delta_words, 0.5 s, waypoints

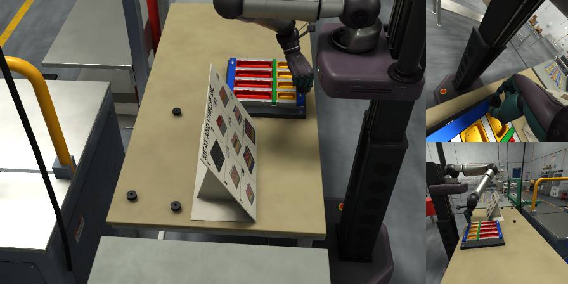R 280 1121 1416, -1 100 0, 50 0 -86, 15, tips 16 26 124, 16 66 125, 6 45 62, -10 43 56, -22 42 50. Base. Camera 2058, -2 70 72, 100 3 0

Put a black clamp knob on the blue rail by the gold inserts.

R left 2 down 9 tipaway 0 close 14t501516496i501484495r500499500l501500500 B500500500
